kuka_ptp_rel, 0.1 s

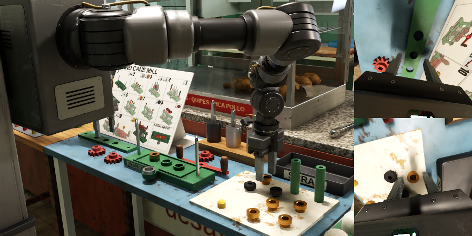R joints 91 39 -123 93 -57 -1 55, 519 -336 42, 0 0 -100, 100 -3 0, 50. L joints 88 44 -118 104 -62 -8 58, 473 330 47, 0 0 -100, 100 0 0, 57. Torso joints 802. Base. Camera -442 -908 557, 69 65 -30, 67 -74 -5

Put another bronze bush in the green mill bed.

R: PTP_REL {A1 -0.25, A2 -0.15, A3 0.00, A4 -0.39, A5 0.15, A6 0.02, A7 -0.18}
R: GRIP(41.2)
